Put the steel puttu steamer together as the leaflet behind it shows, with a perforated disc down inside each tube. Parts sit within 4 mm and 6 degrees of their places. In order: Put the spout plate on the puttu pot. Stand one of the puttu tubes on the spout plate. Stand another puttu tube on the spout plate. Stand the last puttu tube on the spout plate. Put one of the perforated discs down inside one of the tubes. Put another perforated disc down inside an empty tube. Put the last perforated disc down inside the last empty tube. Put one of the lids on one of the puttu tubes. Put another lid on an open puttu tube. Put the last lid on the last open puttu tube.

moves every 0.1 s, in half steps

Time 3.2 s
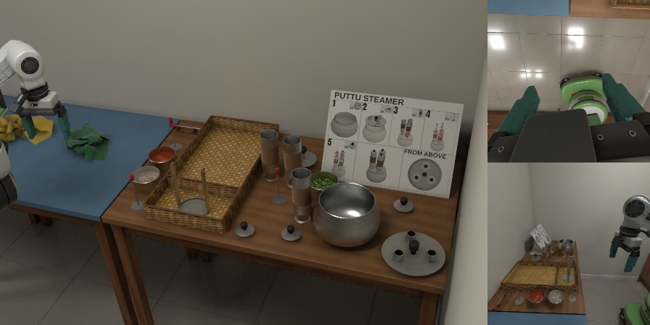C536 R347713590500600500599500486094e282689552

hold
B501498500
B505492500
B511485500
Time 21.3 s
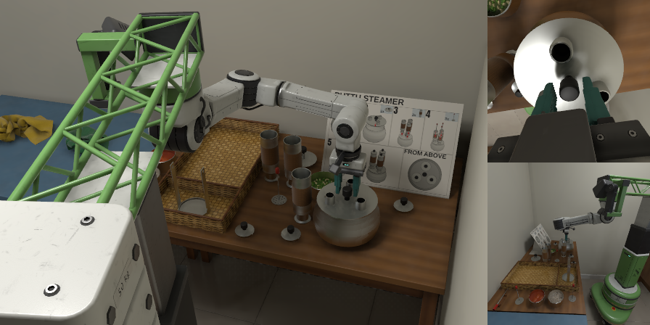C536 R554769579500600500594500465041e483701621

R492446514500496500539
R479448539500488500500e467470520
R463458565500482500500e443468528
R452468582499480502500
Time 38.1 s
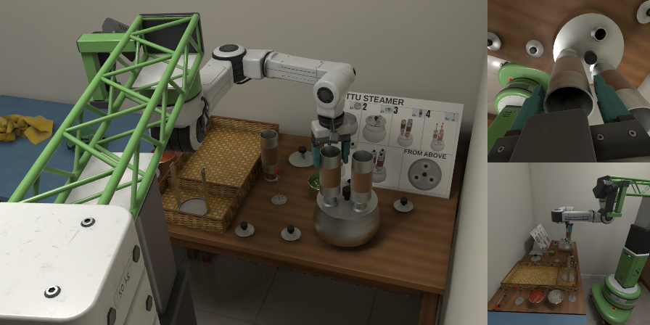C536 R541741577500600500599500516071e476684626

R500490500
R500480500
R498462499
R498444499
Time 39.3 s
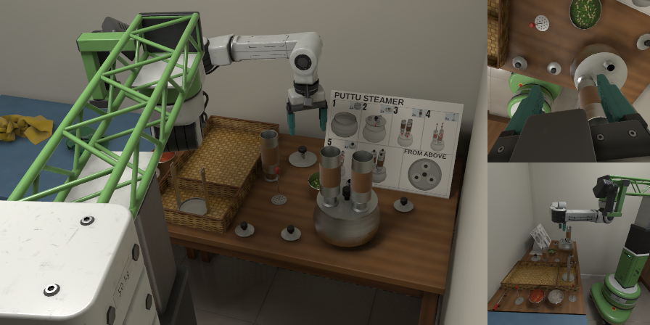C536 R526730604500600500599500516080e451679631

R448516594
R448516594
R448518594
R446518593e435508491
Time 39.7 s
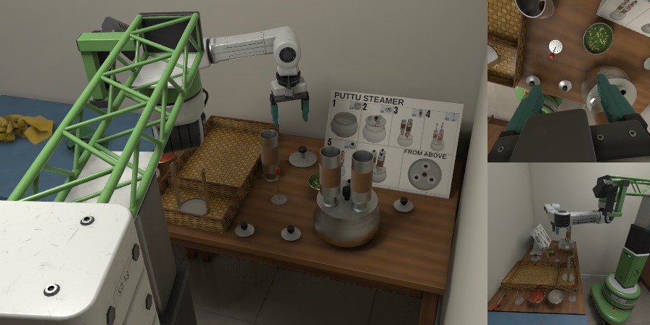C536 R515733624500600500599500516080e435682630

R446522591e444506490
R448526592e449510489
R452538589e461520490
R454548581e469522491
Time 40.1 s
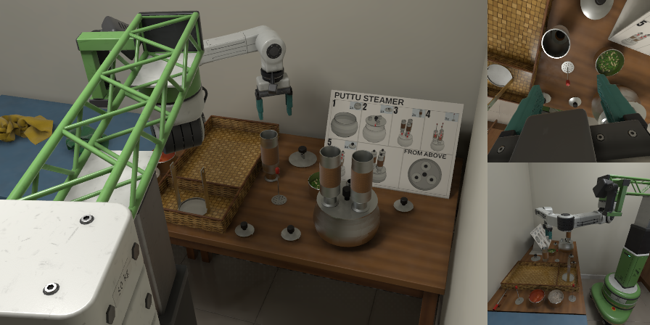C536 R504740643500600500599500516080e424684628

R463560565e478528492
R474568546e486534492
R486564525e496534494
R496548509e501526496
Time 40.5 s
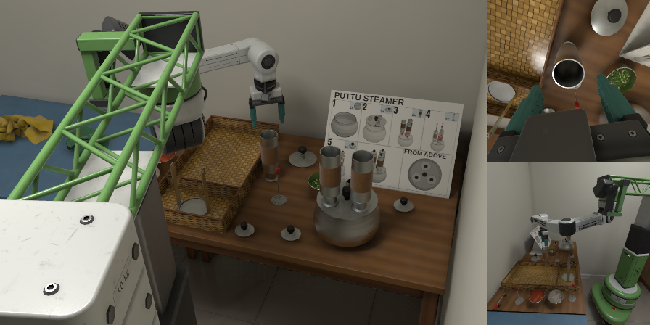C536 R499752651500600500599500516080e421691626

R500528500e501514498
R500510500
hold
hold
hold
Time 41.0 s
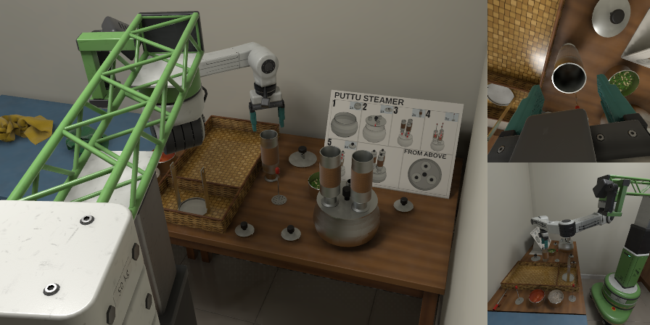C536 R499756651500600500599500516080e421693626

R501522498
R501548498
R501566498
R501566498500500500460e505534493
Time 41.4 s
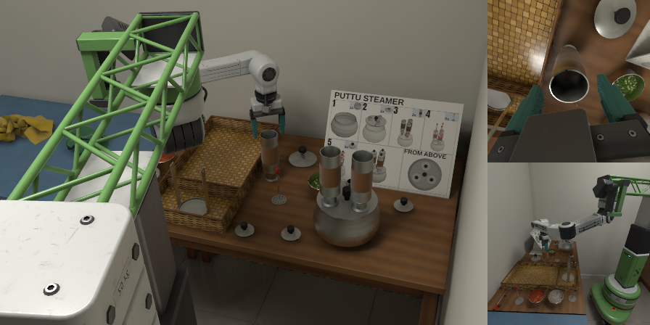C536 R499765651500600500599500516080e421698625

R501554498500500500460e504524495
R500536500500500500460
R500516500500500500460
R500506500500500500460
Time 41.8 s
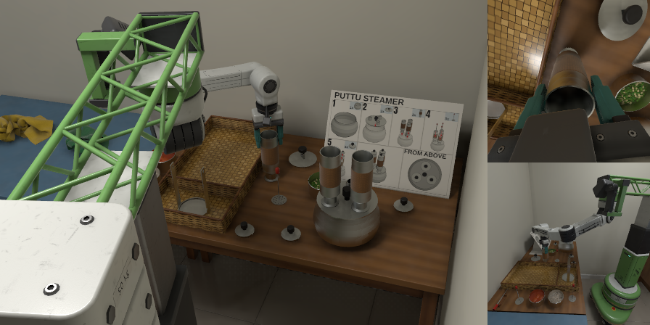C536 R499773651500600500599500516059e422702624

R500500500501500498460
R500500500500500500490
R500500500500500500490
R501500498500500500490
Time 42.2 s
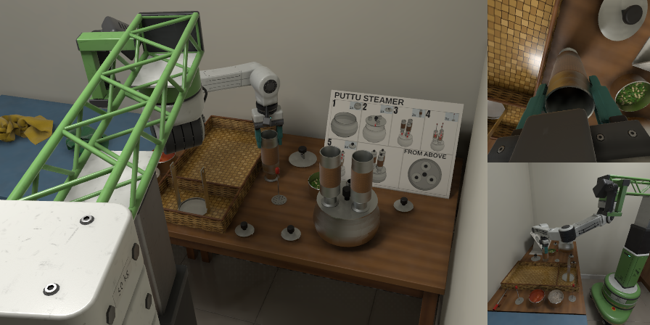C536 R499773651500600500599500516059e422702624

hold
hold
R500500500
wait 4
R500502500
hold
hold
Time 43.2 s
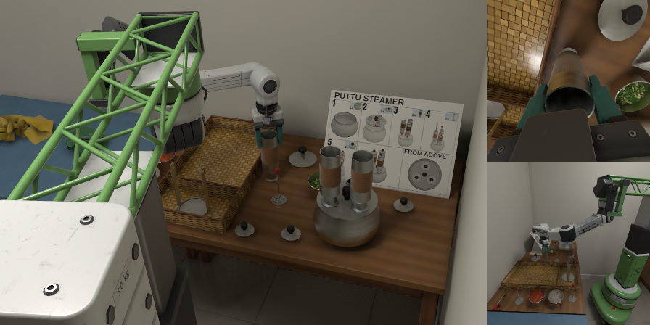C536 R499773651500600500599500516059e422702624

R501476498
R504448495
R514418486e500456511
R527402474e510446514
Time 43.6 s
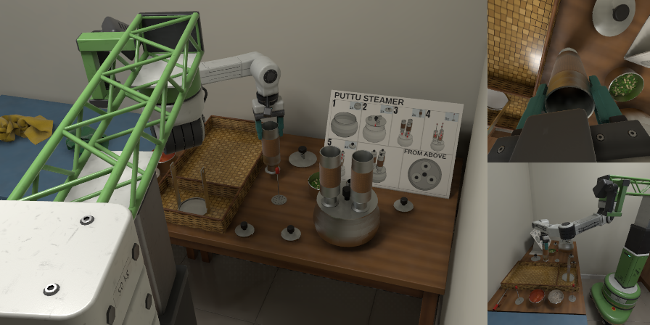C536 R501761649500600500599500516059e422697625

R542404456e524450515
R553416443e535458515
R565434435e552468515
R570444428e559474514
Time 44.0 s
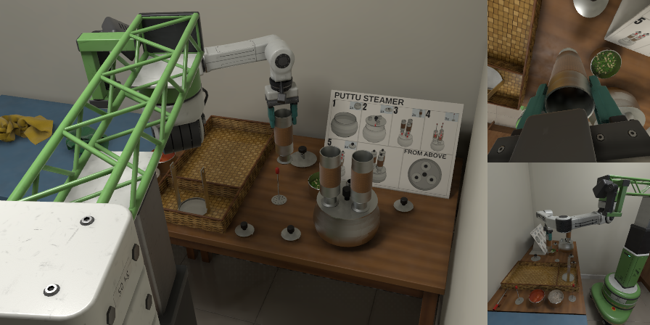C536 R513745637500600500599500516059e429688629

R573454425e566476512
R576462422
R577466420
R577470420
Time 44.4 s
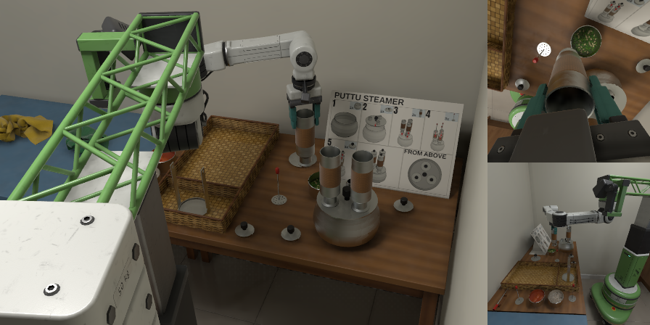C536 R527738622500600500599500516059e445684631

R579472421
R579472421e593480492
R577474420e595476487
R576474422
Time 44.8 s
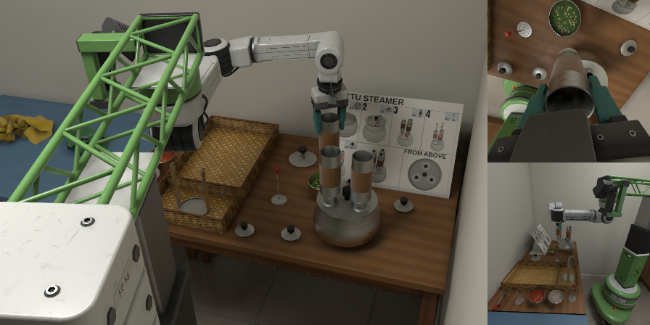C536 R544732606500600500599500516059e465680629

R571478426
R563484436
R545500455
R525512473
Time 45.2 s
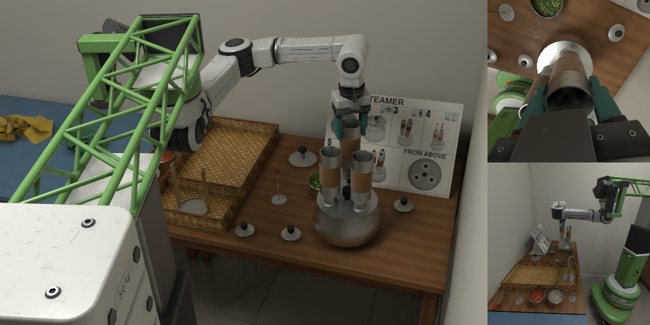C536 R557729592500600500599500516059e481679624

R511510489
hold
hold
hold
R500510500
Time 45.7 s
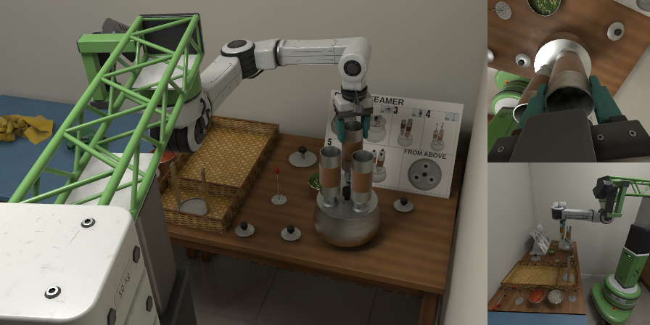C536 R558731591500600500599500516059e483680624

R500520500
R500526500
R500524500
R498526499
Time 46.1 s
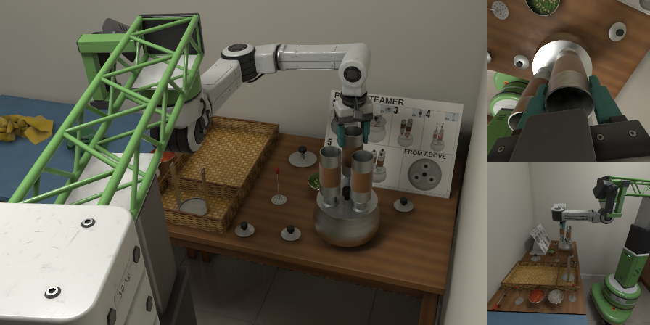C536 R558736591500600500599500516059e483683624

R498526499
R500524500
R500518500
R500508500
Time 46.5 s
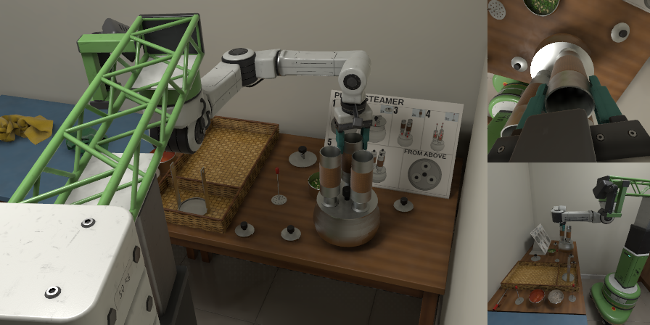C536 R558741591500600500599500516059e482687624

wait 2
R500500500500500500512
hold
R500498500
R500494500
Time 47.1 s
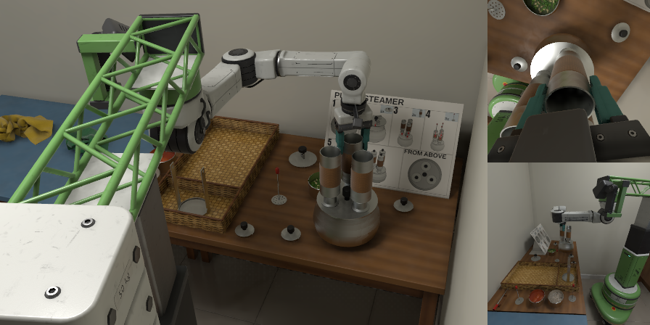C536 R558741591500600500599500516065e482687624

R500486500
R500474500
R500450500e499468502
R496430500500500500462e499454504
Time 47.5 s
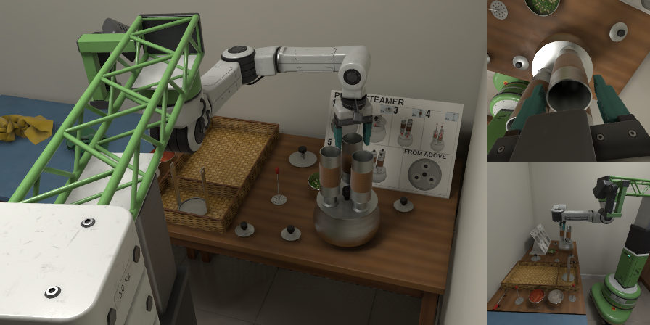C536 R558735591500600500599500516071e483683624

R482432508
R463448520
R436472534
R417496544
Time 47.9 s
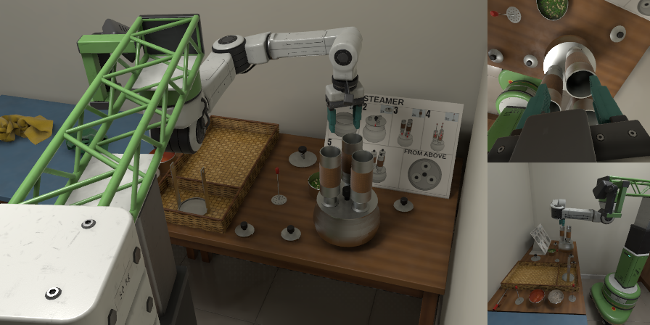C536 R553724594500600500599500516060e475678627

R408514551e398512526
R406522550e395512518
R409530549
R411536548
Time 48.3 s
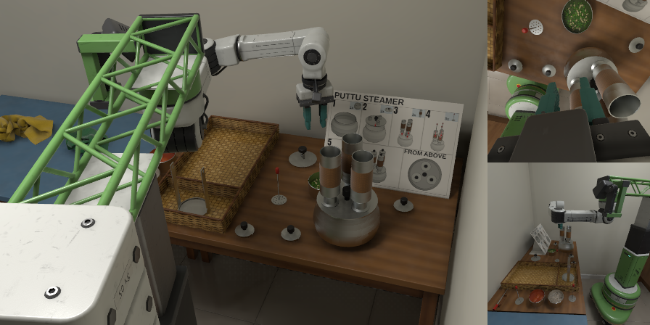C536 R531729606500600500599500516033e453681631

R415544545
R420552542e407532493
R428564539e412532488
R435574535e425538484
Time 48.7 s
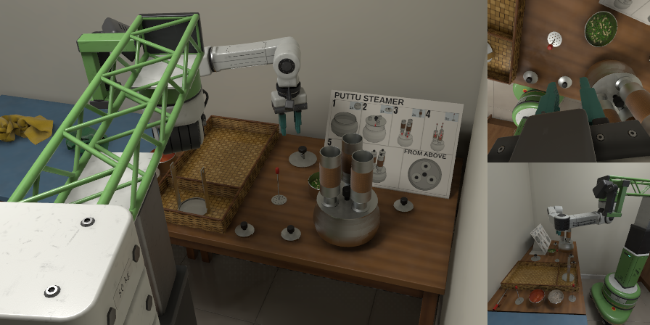C536 R514740615500600499599500516033e433688629

R447586527e438544483
R460592521
R474588514
R486578508
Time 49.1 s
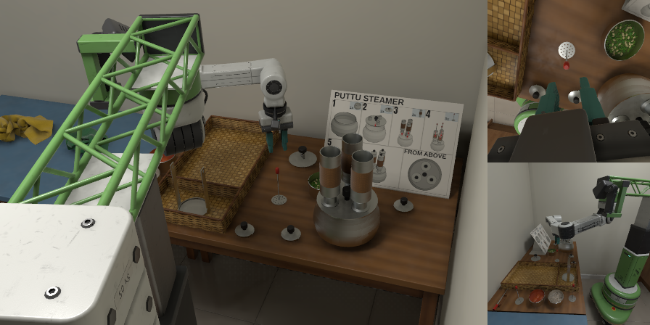C536 R505759620500600499599500516033e423698626

R495558502
R500538500
R500518500
hold
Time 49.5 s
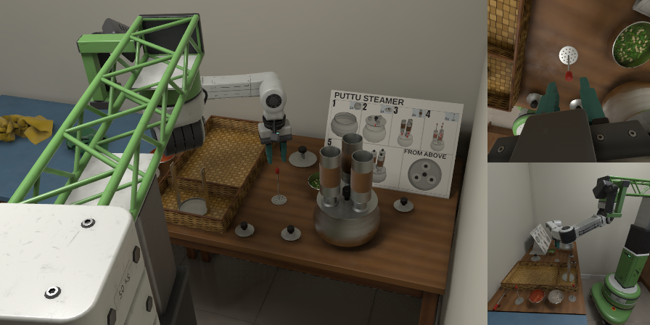C536 R504768620500600499599500516033e422704624

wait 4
R500498500
hold
hold
hold
R501514498e500502500
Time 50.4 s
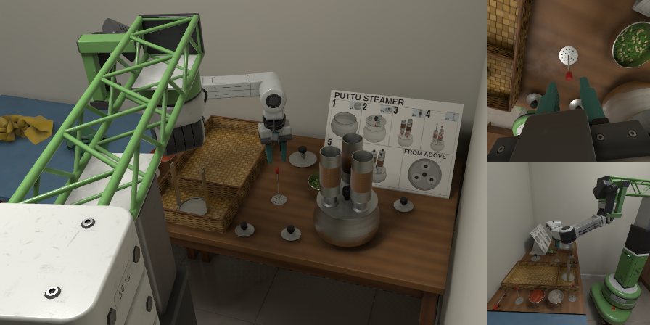C536 R504768620500600499599500516033e422704624

R501532498e501508498
R501542498e502520494
R500544500503500499467e501524492
R500536500
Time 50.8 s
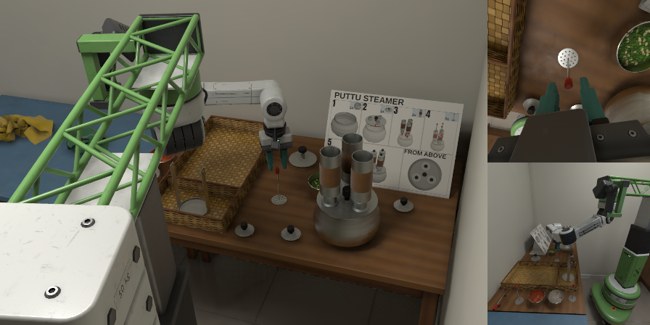C536 R505776620500600500599500516033e422707623

R500524500500500500500
R500512500
hold
hold
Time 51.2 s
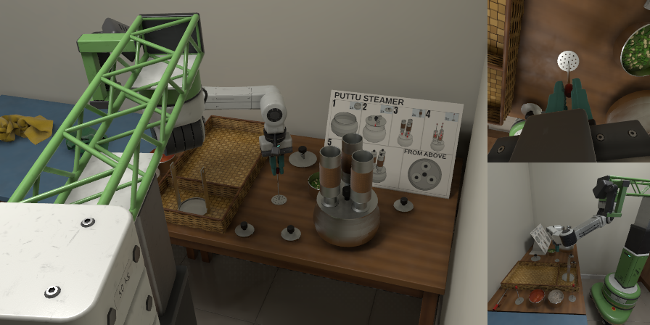C536 R505779620500600500599500516013e423709623

hold
hold
hold
R500476500
R500448500
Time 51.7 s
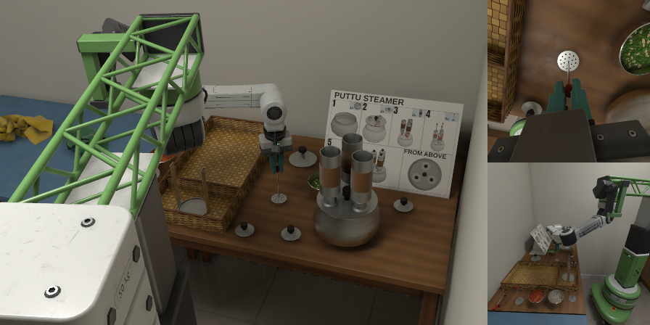C536 R504777620500600500599500516012e422708623

R500420500e495456513
R501402498e498442516
R503392499
R503392497
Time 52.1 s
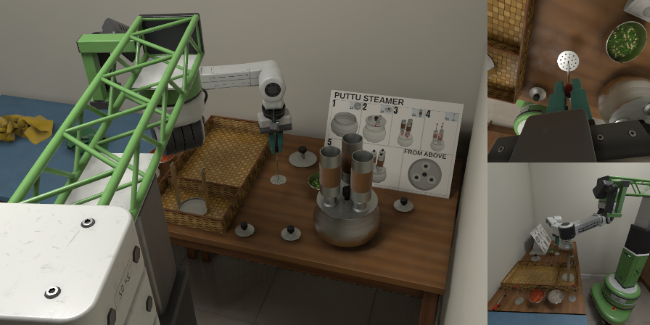C536 R505755620500600500599500516012e422698626

R508392495
R516394491e520436514
R525396486
R533400480
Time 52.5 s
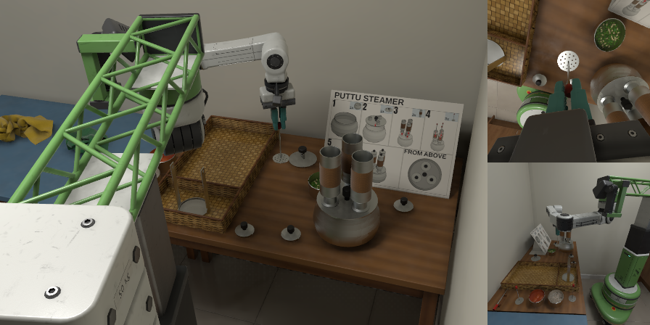C536 R509733618500600500599500516012e426685628

R543404476
R551410472e561426508
R559416469e563408502
R567422465e571424499
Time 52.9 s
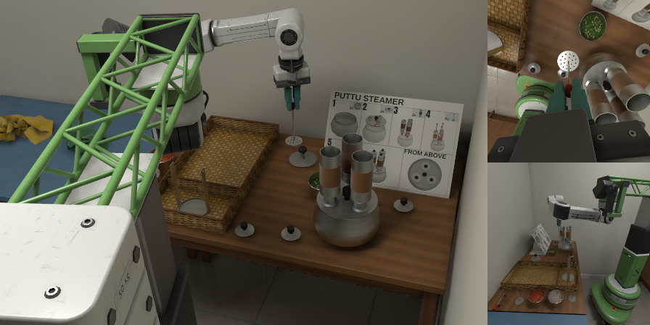C536 R520714611500600500599500516012e439670630

R572430461e581448496
R578438459e586458492
R581444456e593460486
R583450454e595464480
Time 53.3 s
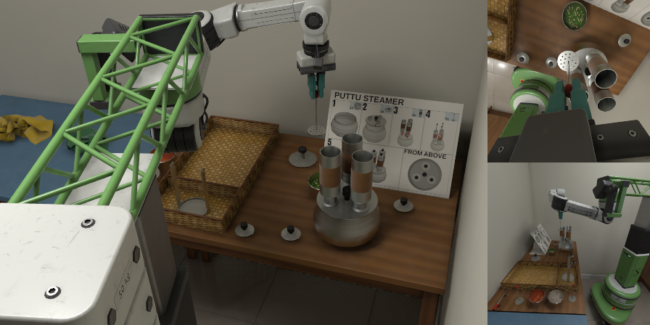C536 R534703604500600500599500516012e457660628

R586454453e595470476
R583458454e592472471
R578472457e584482470
R567490463e568488472
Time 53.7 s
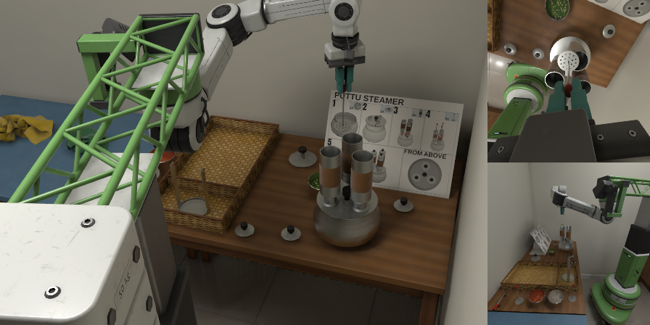C536 R554694593500600500599500516012e477654622

R543510476
R521518489
R507516498
hold
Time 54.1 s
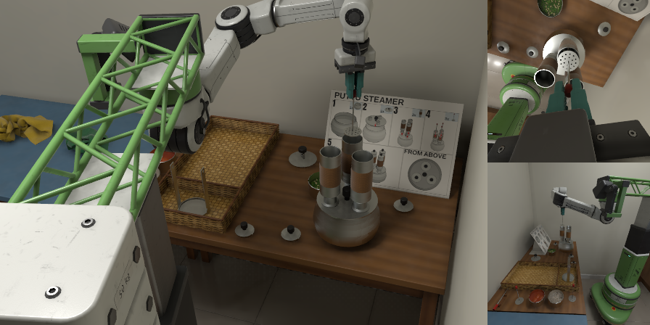C536 R558697591500600500599500516012e483655620

hold
hold
R498510499
R498522499
R500530500
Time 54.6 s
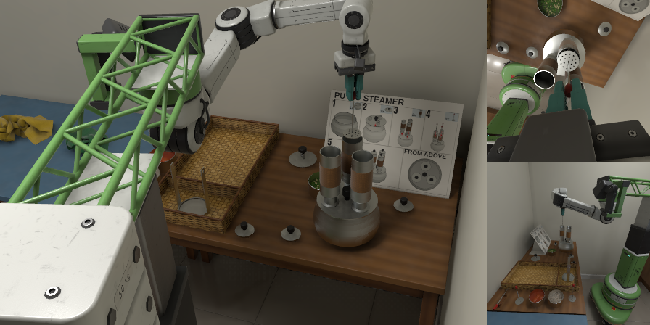C536 R558699591500600500599500516012e483656621

R501530498
R500540500
R500552500
R500572500e499536508
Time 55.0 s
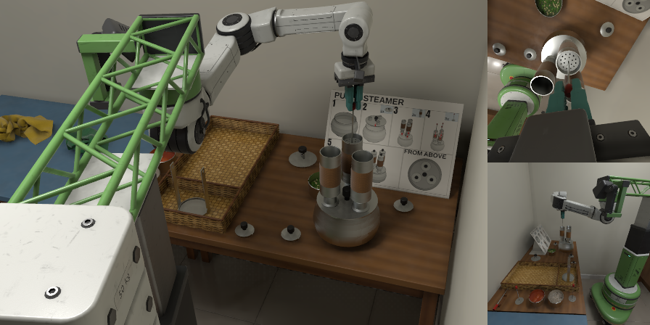C536 R558708591500600500599500516012e483661622

R500588500e499544508
R500596500e499552508
R500590500e500550506
R500572500e499536504
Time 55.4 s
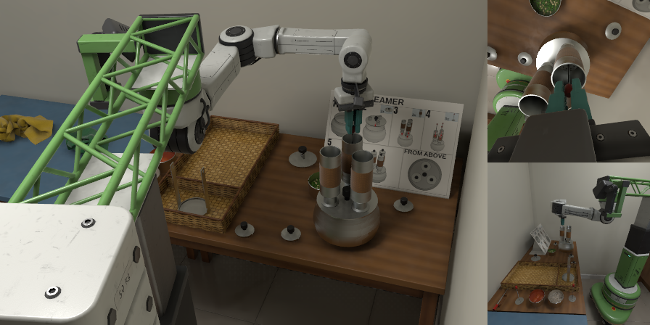C536 R558725591500600500599500516012e483671624

R500556500
R498538499
R498522499
R500510500
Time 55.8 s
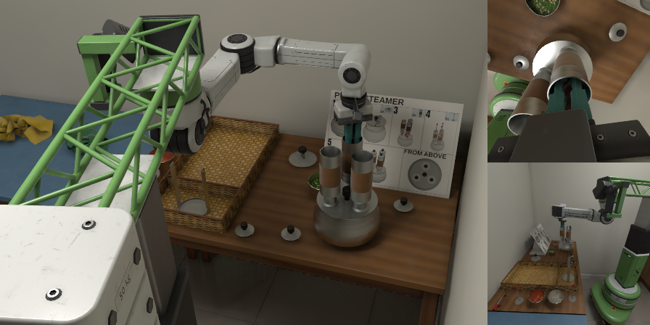C536 R558736591500600500599500516012e482676624

hold
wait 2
R500500500500500500510
R500498500500500500508
hold
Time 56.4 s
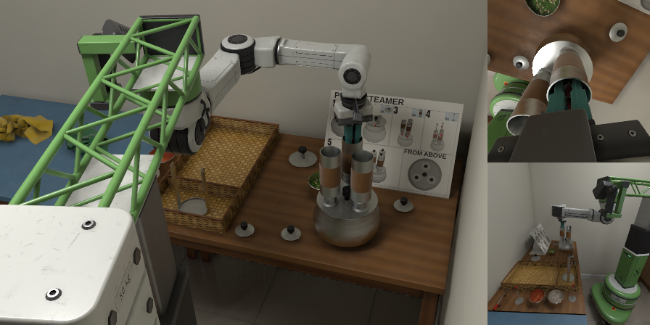C536 R558737591500600500599500516012e482676624

R500496500
R500488500
R500480500
R498464499
